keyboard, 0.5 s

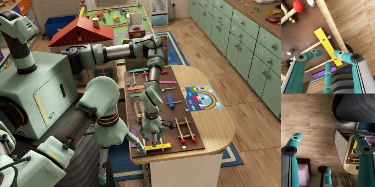R -116 565 463, 0 100 0, 35 0 93, 142, tips 0 -82 147, 71 41 147, -71 41 147. L -3 804 743, -1 100 0, 10 0 -99, 36, tips 0 26 147, 23 -13 147, -23 -13 147. Base. Camera 863, -4 59 81, 100 7 0

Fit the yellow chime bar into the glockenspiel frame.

R> w1 L> d1 f1
